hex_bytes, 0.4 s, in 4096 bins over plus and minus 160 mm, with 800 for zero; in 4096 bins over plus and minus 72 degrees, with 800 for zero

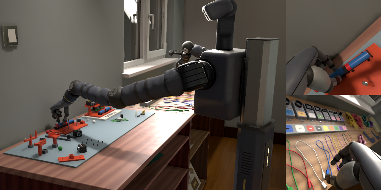R 244 339 2161, 8 100 4, -27 -1 96, 13, tips 15 27 124, 15 66 126, 7 44 74, -10 40 66, -22 39 60. L -410 512 1682, -5 100 -7, 89 1 -46, 3, tips 18 -34 124, 19 -59 125, 6 -45 63, -10 -43 56, -22 -42 51. Base. Camera 551, 0 21 98, 100 -2 0

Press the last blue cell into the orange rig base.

800800800800800800DFF800800800800800800800800800800800800800800800801809852800800800FFF800800800800800800800800800800800800800800800800800800
